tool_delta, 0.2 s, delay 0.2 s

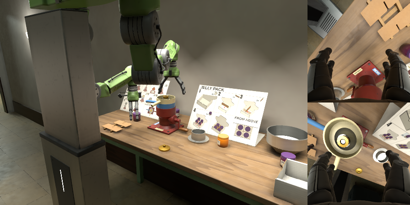R 99 306 1304, 0 100 1, 97 0 -23, 126, tips 18 -74 146, 18 74 146, -18 74 147, -18 -74 147. L -135 439 1292, 0 100 0, -8 0 100, 126, tips 18 74 147, 18 -74 147, -18 -74 147, -18 74 147. Base. Camera 1344, -1 27 96, 100 3 0

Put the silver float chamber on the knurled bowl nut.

R440573525501499493500t500500500i500499500m500500500r500500500 L499500500500500500500t500500500i500500500m500501500r500499500 B500500500
